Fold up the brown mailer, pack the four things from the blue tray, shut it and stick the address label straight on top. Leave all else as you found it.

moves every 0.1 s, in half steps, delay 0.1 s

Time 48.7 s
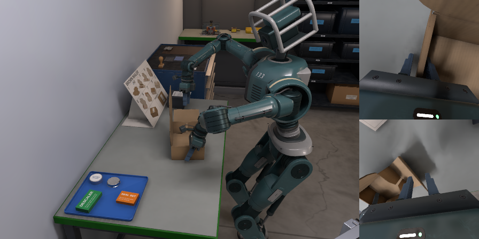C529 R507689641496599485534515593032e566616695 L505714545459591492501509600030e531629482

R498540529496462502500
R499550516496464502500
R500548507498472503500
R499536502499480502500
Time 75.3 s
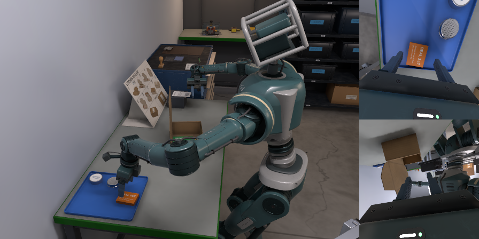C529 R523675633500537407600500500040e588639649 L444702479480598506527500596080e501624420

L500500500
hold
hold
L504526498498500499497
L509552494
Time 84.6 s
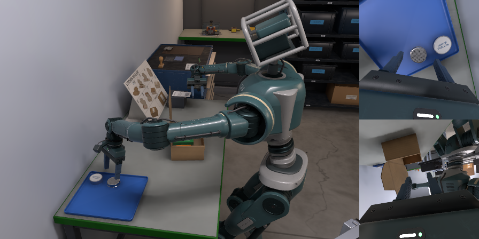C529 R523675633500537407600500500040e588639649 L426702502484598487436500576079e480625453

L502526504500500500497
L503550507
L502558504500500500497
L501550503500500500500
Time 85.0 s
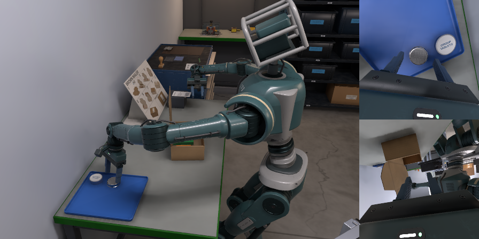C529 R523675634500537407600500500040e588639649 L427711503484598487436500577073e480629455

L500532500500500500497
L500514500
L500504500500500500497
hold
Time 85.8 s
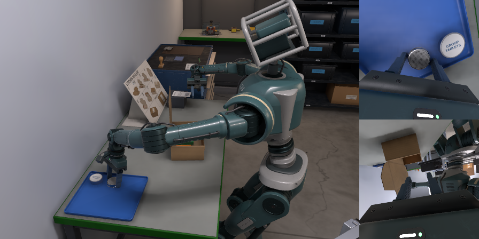C529 R523675633500537407600500500040e588639649 L427715503484598487436500577061e479631456

L499500502500500500497
hold
L500500500500500500497
hold
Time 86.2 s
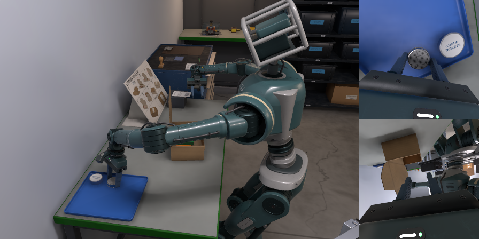C529 R523675634500537407600500500040e588639649 L427715503484598487436500577055e479631457

L500500500500500500497
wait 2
L500498500
L500484500
L500468500
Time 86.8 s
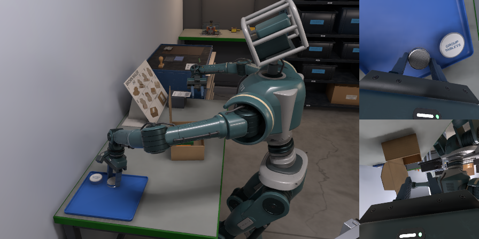C529 R523675633500537407600500500040e588639649 L427715503484598486436500577054e479631456

L500458500
L503456499
L501464498
L500478500
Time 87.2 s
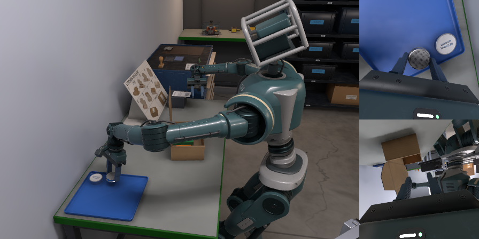C529 R523675634500537407600500500040e588639649 L427706503484598487436500577054e480627454

hold
L500498500
hold
hold
L523494498500506500500
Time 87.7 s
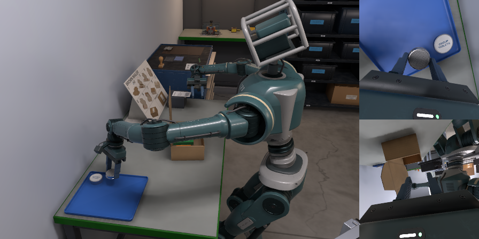C529 R523675633500537407600500500040e588639649 L427704503484598487436500577054e480626454

L552486493500512500500
L584478487500520500500
L610472484500528500500e534480424
L622468483500532500500e539478428
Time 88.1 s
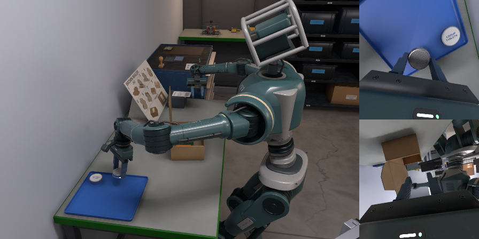C529 R523675634500537407600500500040e588638649 L440701501483598488445500583054e485623441

L626468485500532500500
L625474497499532497500
L622474514499532497500
L622480532498534499500
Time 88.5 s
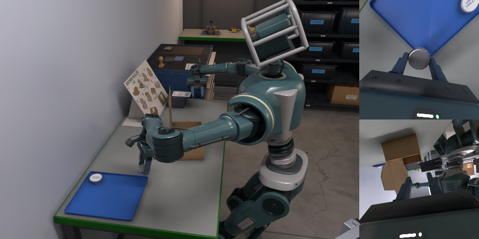C529 R523675633500537407600500500040e588639649 L467694499480598493467500594054e492622430

L620484546500534500500
L615488554499532497500
L606488561499530497500e456482581
L580490579498522499500e446478618
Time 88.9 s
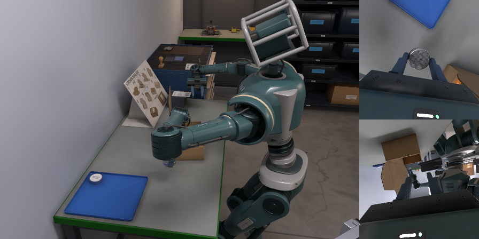C529 R523675633500537407600500500040e588639649 L489691508479598498488500599054e488621436

L550494601500514500500e451482637
L529498618
L519498626
L511500628500500500500
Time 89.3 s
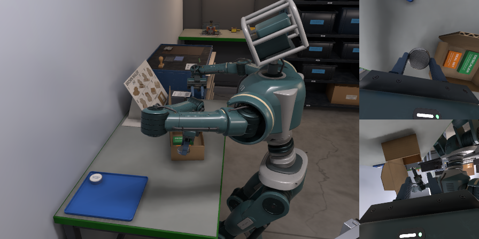C529 R523675633500537407600500500040e588639649 L503689532479598500500500600054e478617472

L503504625
L494508624
L490510624
L488514623e528510598
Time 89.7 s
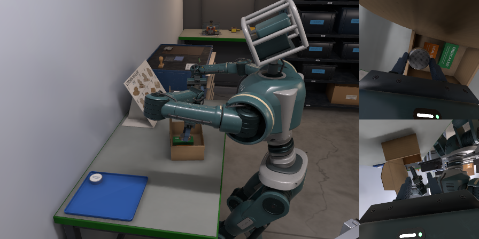C529 R523675633500538407600500500040e588639649 L504690559479598499499501600054e480620498

L488518616
L490536593
L492556564
L494570532
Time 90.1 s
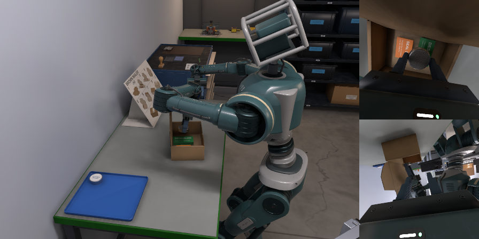C529 R523675634500537407600500500040e588639649 L503696582480598499499501600054e487625514

L494574510
L496556500
L497532498
L498516499
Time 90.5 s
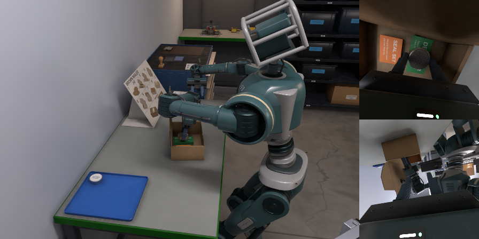C529 R523675634500537407600500500040e588639649 L503709584479598500500500600054e489632516

L498508499500500500515
hold
hold
hold
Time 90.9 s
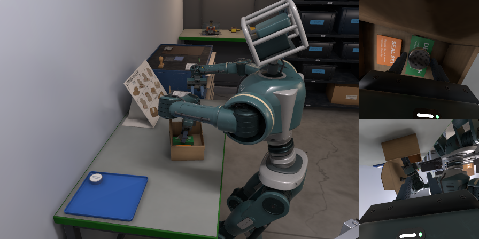C529 R523675634500537407600500500040e588639649 L503711584479598500500500600066e489632516

L500498500
L500484500
L500466500
L499438497
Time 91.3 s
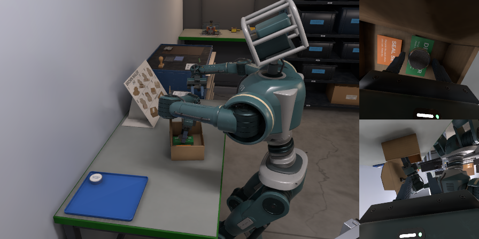C529 R523675634500537407600500500040e588639649 L503710584479598500500500600069e488632516

L502416489
L503420462
L506440428
L507466396
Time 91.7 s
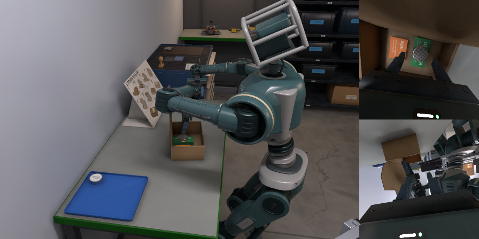C529 R523675634500537407600500500040e588639649 L503693578479598500500500600069e484621508

L510484376
L510494366
L506496364498500499497
L501500365
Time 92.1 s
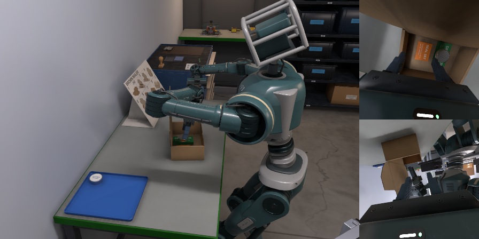C529 R523675634500537407600500500040e588639649 L504689552479598501500499600069e478617484

L493504365
L487504368e515500353
L478506375e532502345
L455510393500500500500e549510349
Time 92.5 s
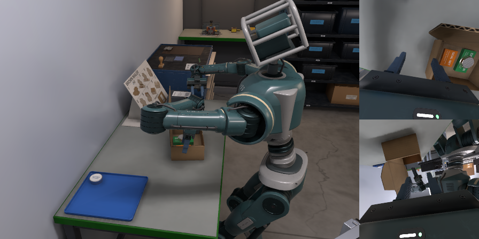C529 R523675634500537407600500500040e588639649 L501689523479598500500500600066e481618452

L427512413500502500500
L401514432
L385516443498502499500
L378516453498504499500
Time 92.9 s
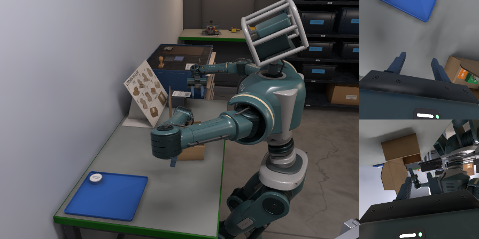C529 R523675633500537407600501500040e588639649 L483691505479598501501500600066e493622429

L377516462500506500500
L377516481499506502500e492498509
L377518500499506502500e474490533
L375518513499508502500
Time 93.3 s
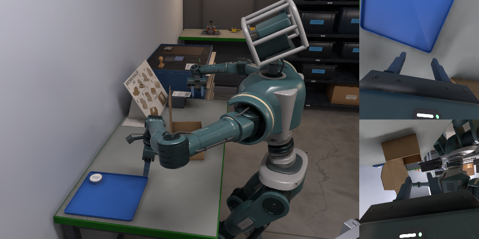C529 R523675633500537407600501500040e588639649 L457695499480598501505500600066e492622430

L374518519499508502500
L376516520502508501500
L377516519502510501500
L379516518499510502500
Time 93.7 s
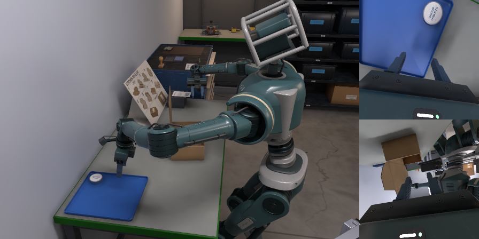C529 R523675633500537407600500500040e588639649 L430699502480598502511500599066e484623444

L386516520499508502500
L410512518501506503500
L436508514501504503500
L467504510
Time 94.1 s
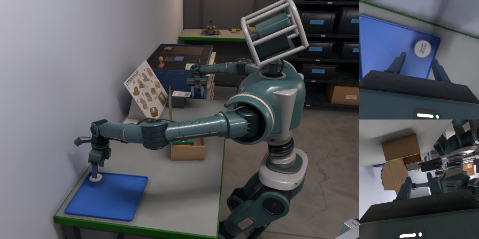C529 R523675634500537407600500500040e588639649 L410702505480598503516500599066e479628458

L490502505
hold
hold
L501506503500482500503
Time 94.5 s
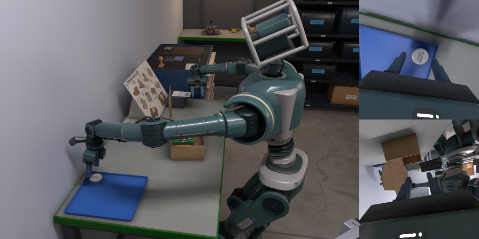C529 R523675633500537407600500500040e588639649 L406702506480598503517500599066e478629463

L502510504500464500500
L503512507500450500500
L501512506500440500500
L501514506500438500500
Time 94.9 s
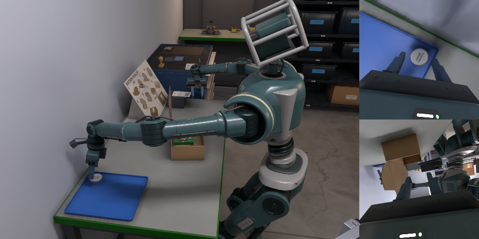C529 R523675633500537407600500500040e588639649 L406704507479598498487500599069e477630467

L502516504500440500500
L502522504500446500500
L501528503500458500500
L501536503500476500500
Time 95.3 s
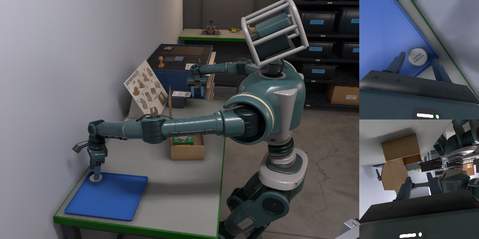C529 R523675633500537407600500500040e588639649 L407708508482598489448500585069e477633475

L499538502500492500497
L500528500
L500512500500502500497
L500504500
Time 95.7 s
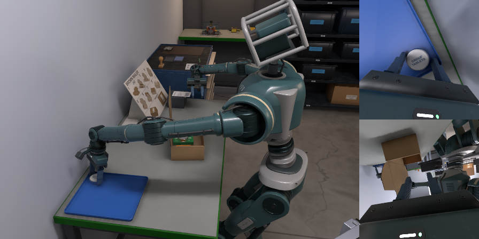C529 R523675633500537407600500500040e588639649 L407715508483598488442500581063e478637477

L500502500500500500497
L500500500
L499498502500500500497
hold
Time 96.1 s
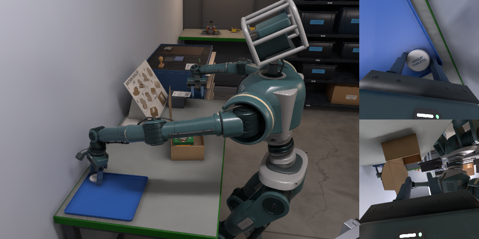C529 R523675634500537407600500500040e588639649 L407716508483598488442500581057e478637478

L500500500500500500497
hold
L500500500500500500497
hold
L500498500
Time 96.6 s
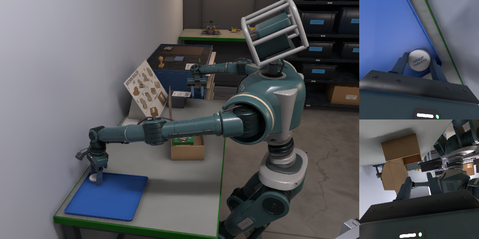C529 R523675634500537407600500500040e588639649 L407715508483598488442500582055e478637478

L500484500
L500468500
L501458498e498466485
L501456498
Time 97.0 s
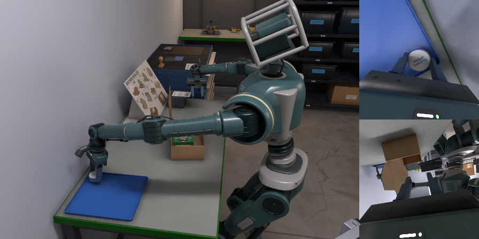C529 R523675634500537407600500500040e588639649 L407710508483598488442500582055e477633476

L500464500
L502478501
L500490500
hold
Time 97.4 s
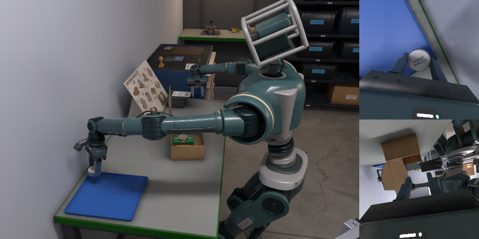C529 R523675634500537407600500500040e588639649 L407704508483598488442500582055e477630474

hold
hold
L527496498500506500500
L557490496500514500500
L581484492500520500500
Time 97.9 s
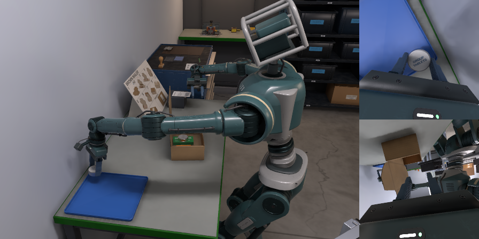C529 R523675634500537407600500500040e588639649 L409704508483598488444500583055e477628471

L596484495500522500500
L610482494501526498500
L626478492501528498500
L636476492500530500500
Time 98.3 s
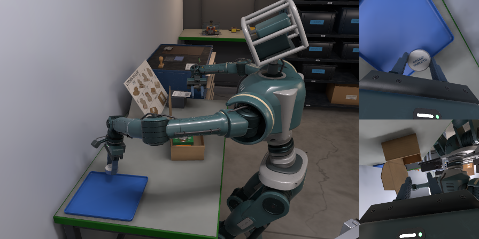C529 R523675634500537407600500500040e588639649 L432700506481598492461500592055e482620447

L637476493500532500500e535484430
L635478496499532497500
L634480505499528497500
L633482518499522497500
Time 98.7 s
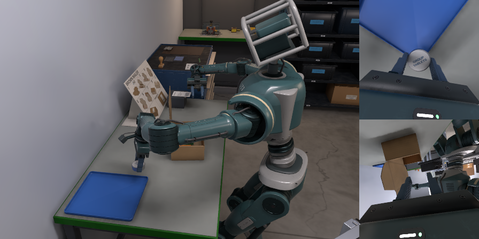C529 R523675634500537407600500500040e588639649 L461694505479598497483500599055e489618435

L632482532498518499500
L627482543498514499500e475482543
L621484551498512499500e463476573
L600488566498510499500e456476607
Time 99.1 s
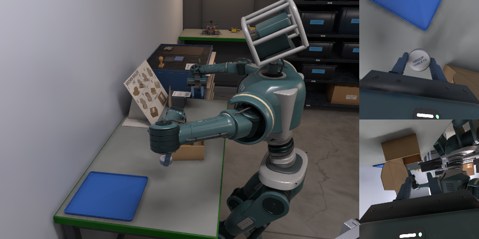C529 R523675633500537407600500500040e588639649 L486691511479598499494500600055e487617439

L567492592e456480636
L539496617500502500500e468486655
L523500631e483494653
L509504634
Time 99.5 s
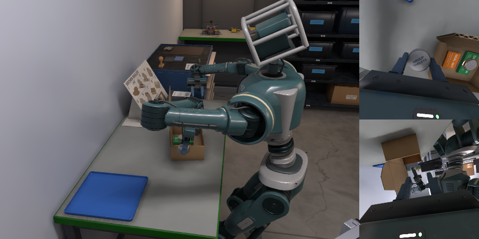C529 R523675633500538407600500500040e588639649 L502689530479598499499500600055e479612467

L497512631
L491528615
L487550591
L488570556
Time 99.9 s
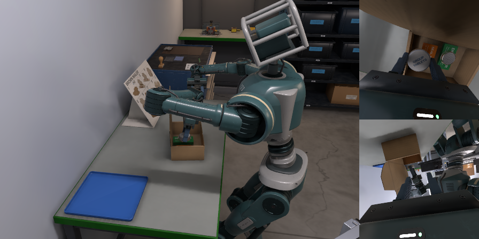C529 R523675634500537407600500500040e588639649 L503694559479598499499501600055e480618497

L492582523
L496576507
L497550501
L498526499
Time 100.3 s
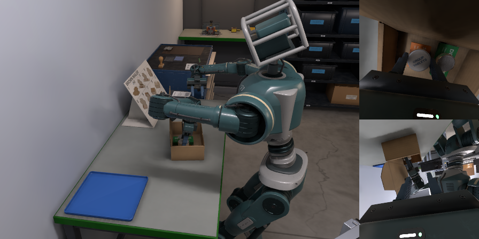C529 R523675633500537407600500500040e588639649 L502709564479598500499500600055e481627502

L500512500
L500506500500500500513
hold
hold
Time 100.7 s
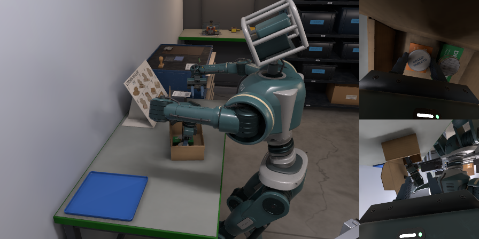C529 R523675634500537407600500500040e588639649 L502712564479598500499500600059e481628502

hold
L500494500
L500482500
L500458500
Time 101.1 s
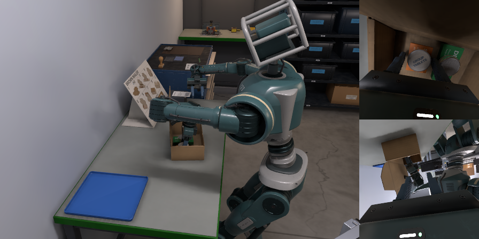C529 R523675634500537407600500500040e588639649 L502711564479598500499500600068e481627502

L500430500
L509410496506492494497e496446476
L523406491513480487500
L537416483521468478497
